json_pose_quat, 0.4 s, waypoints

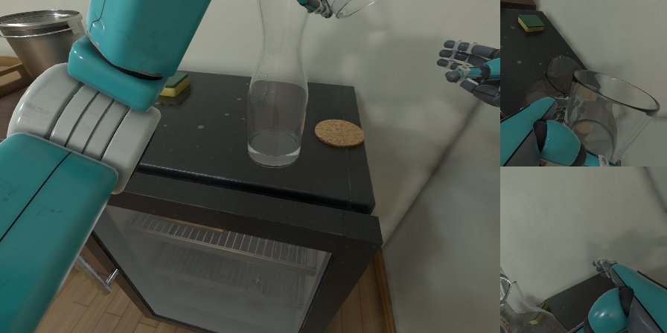R 471 -122 1075, 26 97 0, 97 -26 0, 63, tips 10 -25 70, 14 88 70, 3 88 71, -8 88 68, -21 83 54. L 451 -3 1160, 55 -83 -11, -58 -47 66, 63, tips 8 7 82, 13 -73 80, 2 -71 83, -8 -69 81, -18 -64 70. Camera 138 19 1165, 73 18 -66, 24 -97 0
{"right": {"position": [0.471, -0.122, 1.075], "rotation": [0.432, -0.560, -0.429, -0.562], "gripper": 0.063, "thumb": [0.010, -0.025, 0.070], "index": [0.014, 0.088, 0.070], "middle": [0.003, 0.088, 0.071], "ring": [-0.008, 0.088, 0.068], "little": [-0.021, 0.083, 0.054]}, "left": {"position": [0.451, -0.003, 1.160], "rotation": [0.504, 0.739, -0.097, 0.435], "gripper": 0.063, "thumb": [0.008, 0.007, 0.082], "index": [0.013, -0.073, 0.080], "middle": [0.002, -0.071, 0.083], "ring": [-0.008, -0.069, 0.081], "little": [-0.018, -0.064, 0.070]}}

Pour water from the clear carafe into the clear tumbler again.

{"right": {"thumb": [0.010, -0.025, 0.069], "middle": [0.003, 0.088, 0.070]}, "left": {"position": [0.451, -0.002, 1.162], "rotation": [0.576, 0.715, -0.025, 0.396], "gripper": 0.054, "thumb": [0.009, -0.022, 0.083], "index": [0.013, -0.062, 0.083], "middle": [0.003, -0.055, 0.082], "ring": [-0.008, -0.062, 0.081], "little": [-0.018, -0.064, 0.071]}}
